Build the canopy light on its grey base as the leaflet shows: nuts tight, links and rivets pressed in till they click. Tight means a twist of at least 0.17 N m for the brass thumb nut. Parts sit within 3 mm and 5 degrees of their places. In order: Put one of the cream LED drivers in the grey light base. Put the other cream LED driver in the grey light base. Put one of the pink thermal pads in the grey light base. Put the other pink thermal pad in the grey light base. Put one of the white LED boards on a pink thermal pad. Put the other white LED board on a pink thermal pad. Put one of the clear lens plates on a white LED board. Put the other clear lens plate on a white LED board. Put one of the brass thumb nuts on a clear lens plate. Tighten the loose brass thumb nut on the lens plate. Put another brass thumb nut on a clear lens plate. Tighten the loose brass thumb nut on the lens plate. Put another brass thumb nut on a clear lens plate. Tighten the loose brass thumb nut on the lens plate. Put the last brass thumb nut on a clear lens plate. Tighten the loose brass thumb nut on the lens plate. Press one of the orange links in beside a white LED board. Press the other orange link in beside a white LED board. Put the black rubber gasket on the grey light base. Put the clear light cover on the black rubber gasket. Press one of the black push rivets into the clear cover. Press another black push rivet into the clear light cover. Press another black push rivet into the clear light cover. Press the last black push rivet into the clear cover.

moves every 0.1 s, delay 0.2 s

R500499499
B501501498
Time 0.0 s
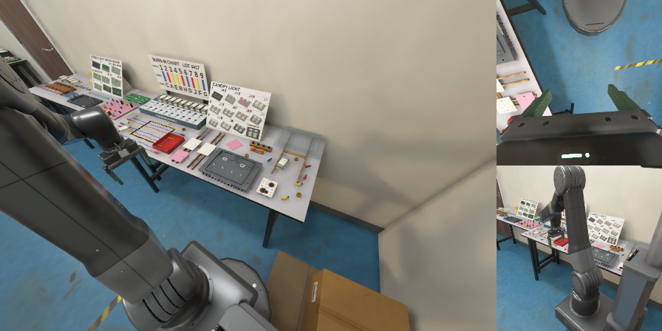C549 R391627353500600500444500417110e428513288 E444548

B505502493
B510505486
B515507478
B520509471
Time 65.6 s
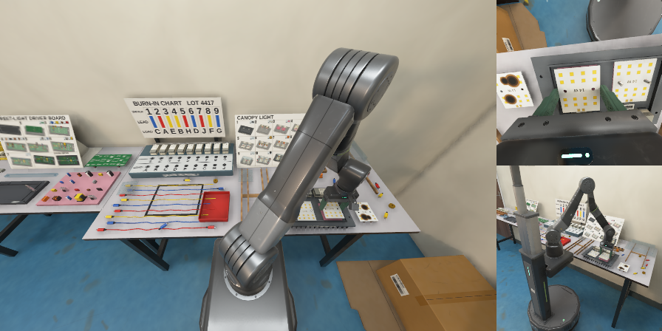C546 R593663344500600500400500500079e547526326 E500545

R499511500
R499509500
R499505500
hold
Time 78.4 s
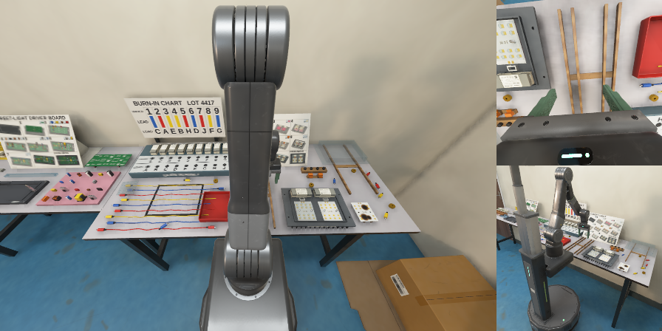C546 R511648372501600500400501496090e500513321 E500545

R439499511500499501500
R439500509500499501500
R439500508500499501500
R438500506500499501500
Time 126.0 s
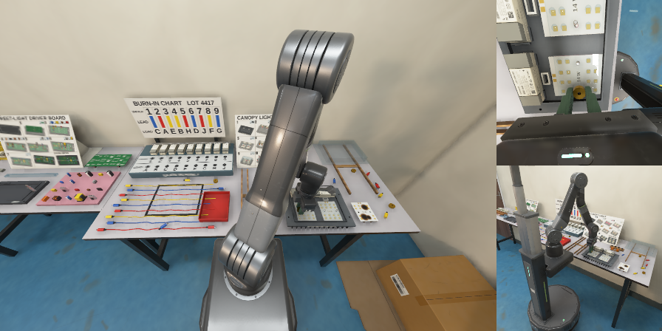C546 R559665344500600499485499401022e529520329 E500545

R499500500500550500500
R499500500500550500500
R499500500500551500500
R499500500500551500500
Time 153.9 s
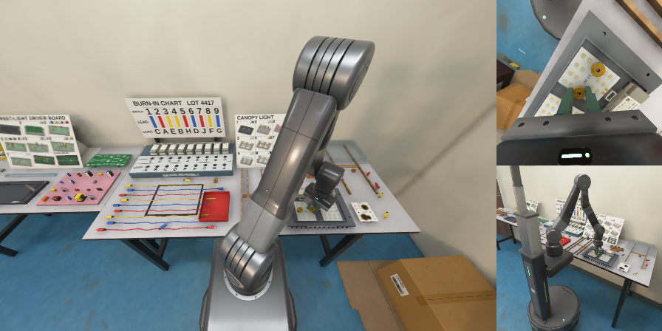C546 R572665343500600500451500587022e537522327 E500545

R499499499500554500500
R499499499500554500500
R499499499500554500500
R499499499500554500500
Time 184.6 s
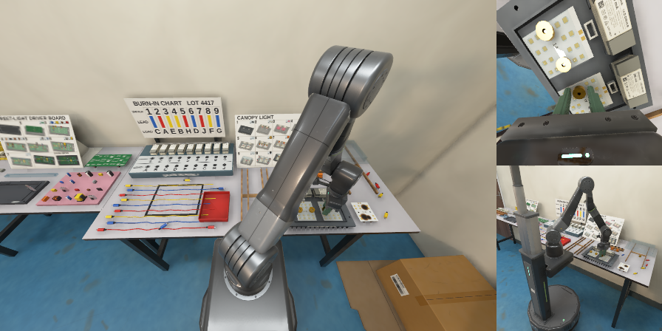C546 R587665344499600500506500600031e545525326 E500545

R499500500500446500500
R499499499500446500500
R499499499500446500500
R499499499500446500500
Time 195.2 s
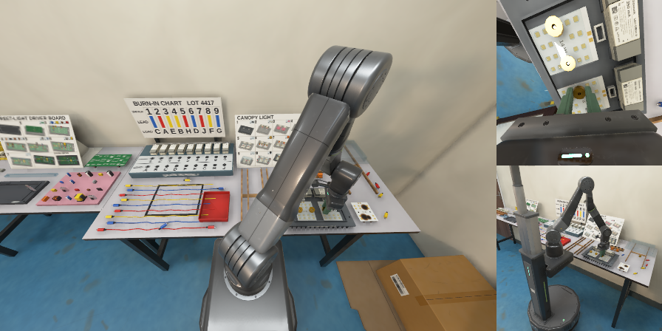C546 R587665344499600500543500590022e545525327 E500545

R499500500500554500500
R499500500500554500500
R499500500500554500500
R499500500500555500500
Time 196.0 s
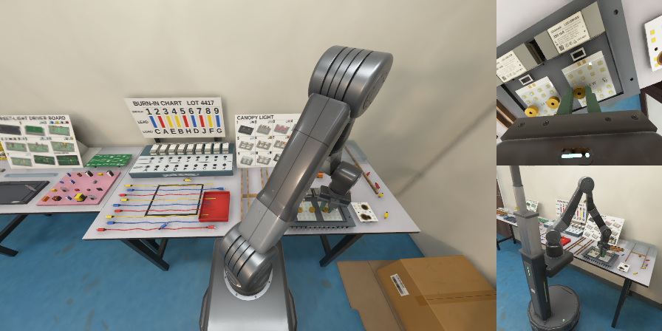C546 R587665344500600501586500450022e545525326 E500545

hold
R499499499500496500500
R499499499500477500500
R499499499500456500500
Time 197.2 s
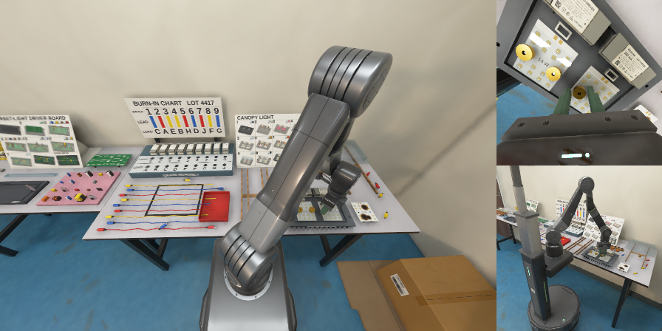C546 R586665344500600500555500584031e545525327 E500545

R499499500500446500500
R499499499500446500500
R499499499500446500500
R500500499500446500500
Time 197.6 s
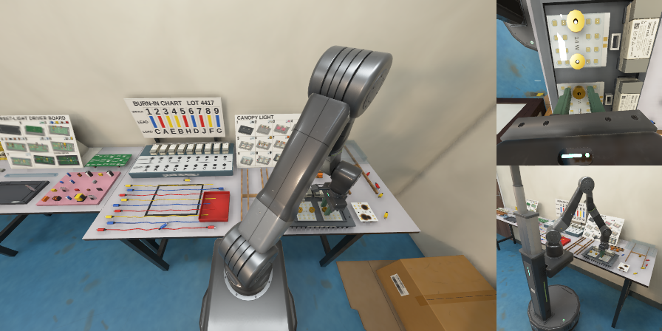C546 R586665344500600500464500593031e545525327 E500545

R499500500500446500500
R499499500500446500500
R499499499500446500500
R499499499500446500500
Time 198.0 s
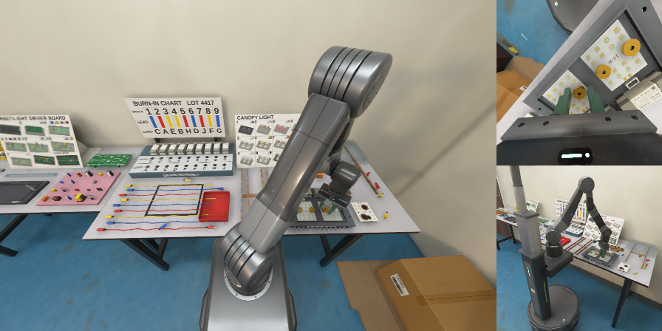C546 R587665344500600500411500546031e545525327 E500545

R499500500500446500500
R499500500500446500500
R500499500500446500500
R500499499500446499500
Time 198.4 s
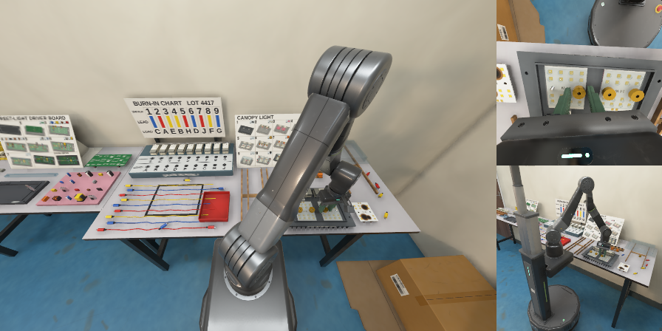C546 R586665344500600499406500465031e545526327 E500545

R499499499500446499500
R499499500500446500500
R499500500500446500500
R499500499500450500483
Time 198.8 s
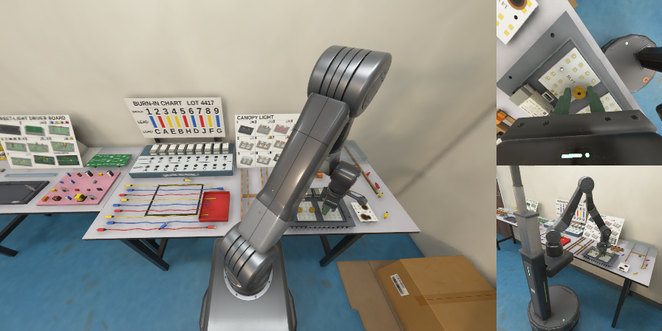C546 R587665344501600500464500407031e545525327 E500545

R499499499500469500500
hold
R499499500500499500500
hold
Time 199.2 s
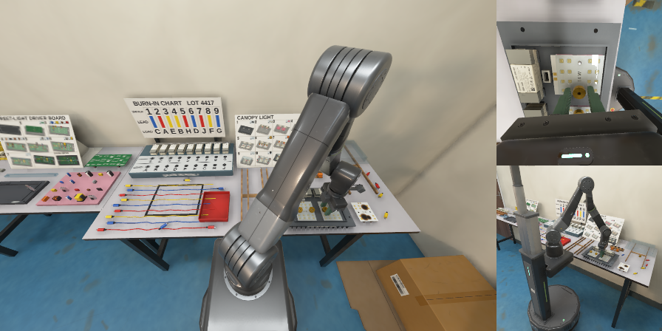C546 R587665344501600500511500401023e545525327 E500545

hold
R499500500500500500491
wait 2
R499500500500523500500
R499500500500546500500
R499500500500553500500
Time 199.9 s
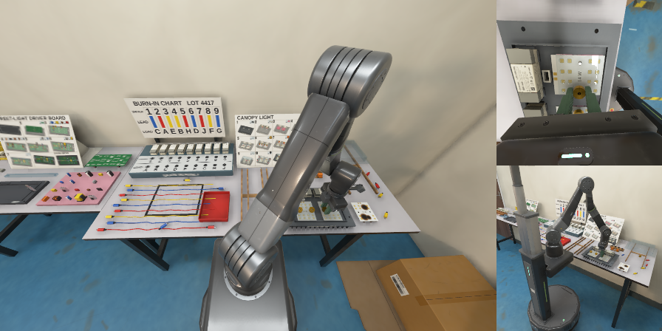C546 R587665344500600500497500400022e545525327 E500545

R499500500500554500500
R499500500500554500500
R499500500500554500500
R499500500500554500500
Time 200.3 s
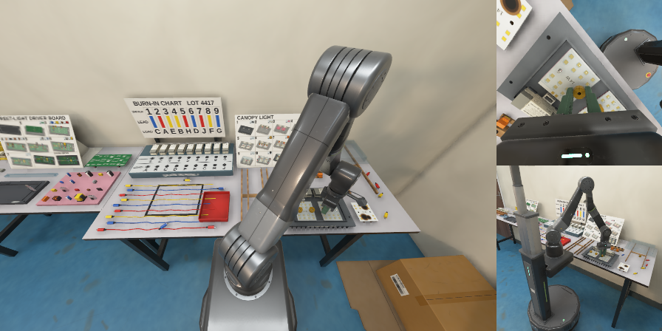C546 R587665344500600499424500435022e545525327 E500545

R499500500500554500500
R499500500500554499500
R499500500500554499500
R499500500500554500500
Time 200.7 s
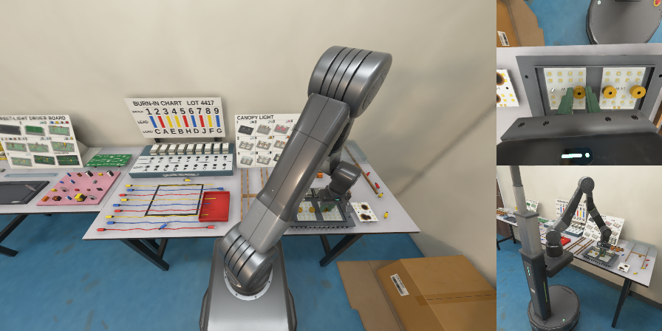C546 R587665344500600499403500523022e545526327 E500545

R499500500500554500500
R499500500500554500500
R499500500500554500500
R499500500500554500500
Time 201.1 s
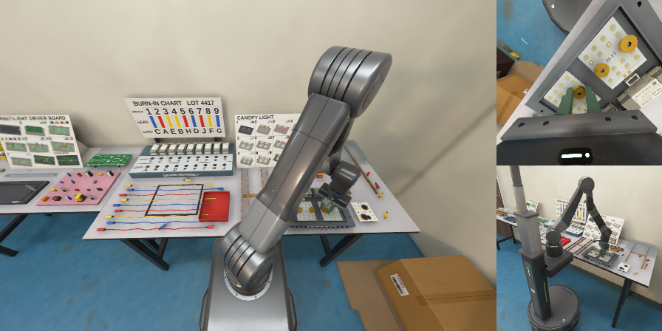C546 R587665344499600500452500588022e545526327 E500545

R499500500500554500500
R499500500500554500500
R499500500500554500500
R499500500500554500500
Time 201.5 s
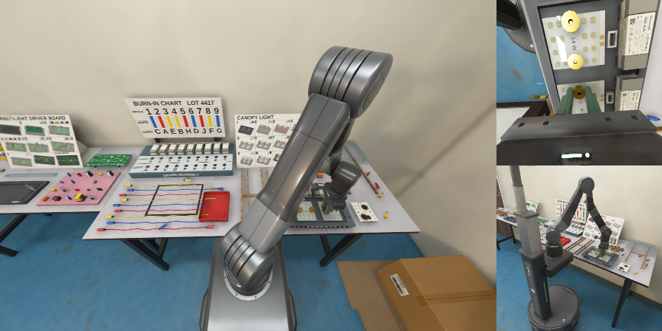C546 R587665344499600500522500597022e545526327 E500545

R499500500500554500500
R499500500500554500500
R499500500500554500500
R499500500500554500500
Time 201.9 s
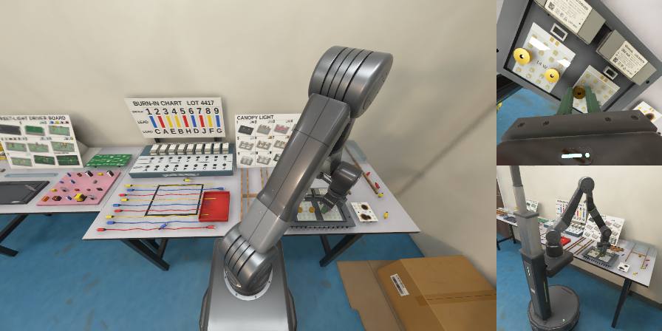C546 R587665344499600500587500549022e545525327 E500545

R499500500500554500500
R499500500500554500500
R499500500500551500510
R499500500500531500509
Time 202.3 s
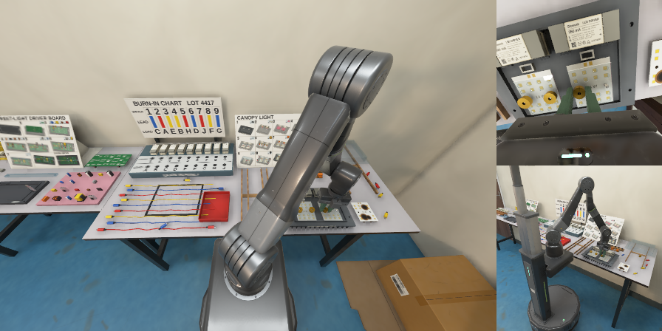C546 R587665344500600501591500459022e545525327 E500545

R499500500500510500500
hold
R499499499500496500500
R499499499500477500500
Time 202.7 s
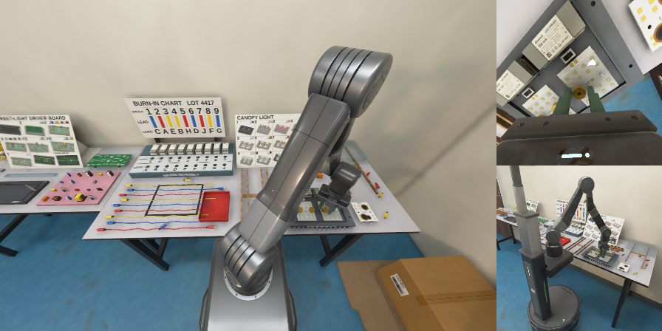C546 R587665344500600501582500443031e545526327 E500545

R499499500500456500500
R499499500500447500500
R499500499500446500500
R499500499500446500500
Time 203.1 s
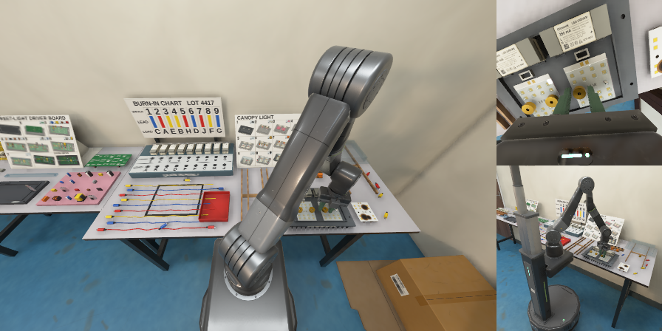C546 R586665344500600500600500496031e545525327 E500545

R499499500500446500500
R499499500500446500500
R500499499500446500500
R500500499500446500500
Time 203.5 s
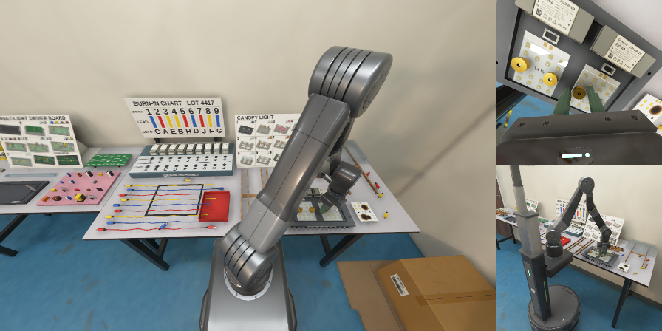C546 R586665344500600500570500571031e545526327 E500545

R499500500500446500500
R499499500500446500500
R499499499500446500500
R499499499500446500500
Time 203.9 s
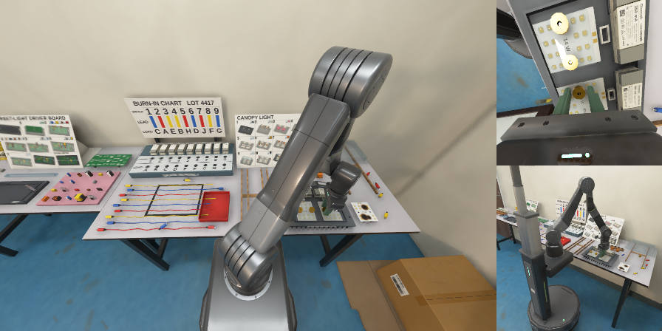C546 R587665344500600500494500600031e545526327 E500545

R499500499500446500500
R499500500500446500500
R499499500500446500500
R499499500500446500500
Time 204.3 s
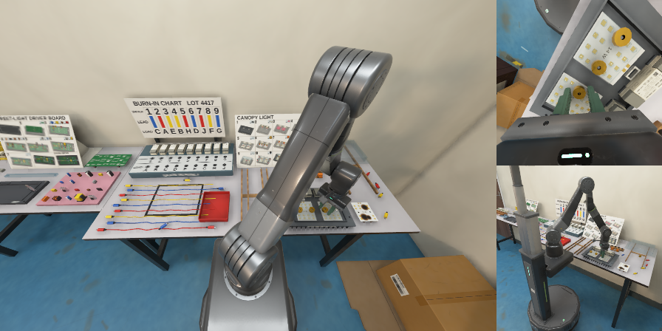C546 R587665344500600500422500563031e545526327 E500545

R499499499500446500500
R499500499500446500500
R500500499500446500500
R500499500500446500500
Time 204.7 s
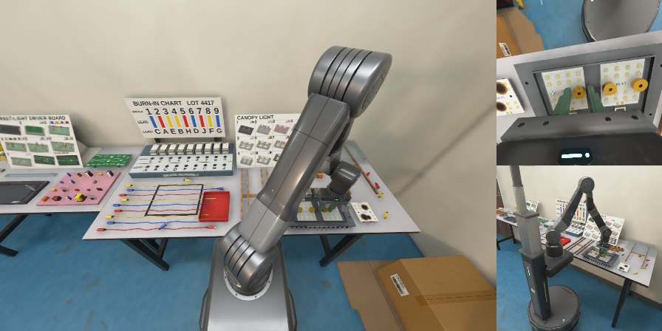C546 R586665344500600500401500484031e545526327 E500545

R499499500500446500500
R499499500500446499500
R499500499501446500500
R499500499500446500500
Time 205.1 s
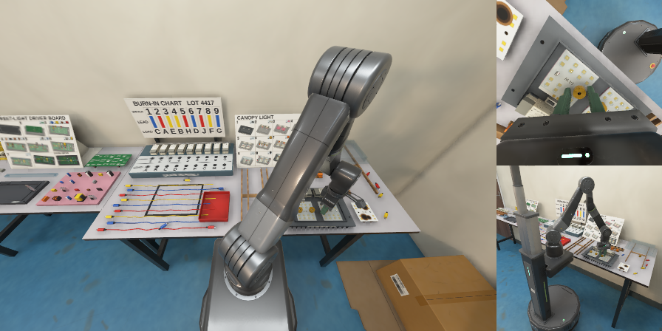C546 R587665344500600499446500416031e545526327 E500545

R499499500500450500483
R499499500500469500500
hold
R499500499500498500500
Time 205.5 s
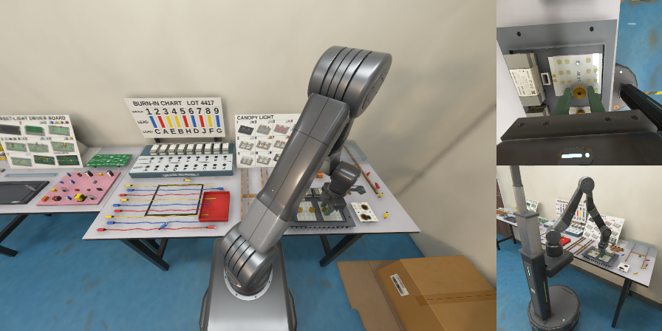C546 R587665344500600500512500401031e545526327 E500545

hold
hold
hold
R499499500500501500491
hold
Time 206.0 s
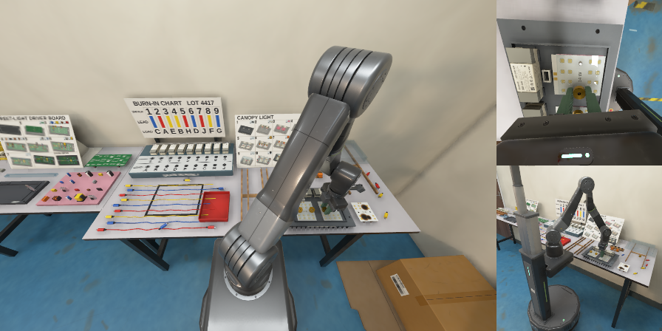C546 R587665344500600500513500401022e545526327 E500545

hold
R499499500501521500500
R499499500500543500500
R499499500500550500500
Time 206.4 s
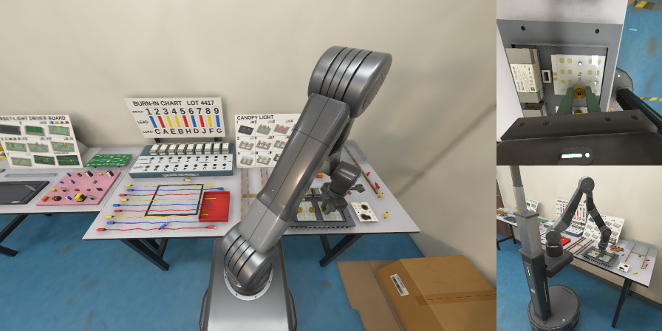C546 R587665344500600500499500400022e545526327 E500545

R499499500500550500500
R499499500500551500500
R499499500500551499500
R499499500500550499500
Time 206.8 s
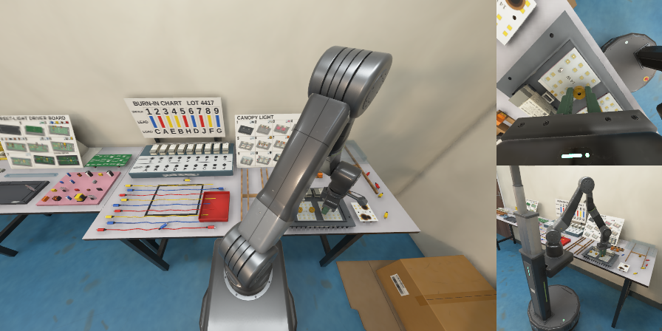C546 R587665344500600500429500430022e545526327 E500545

R499499500500550500500
R499499500500551500500
R499499500500551500500
R499499500500550500500
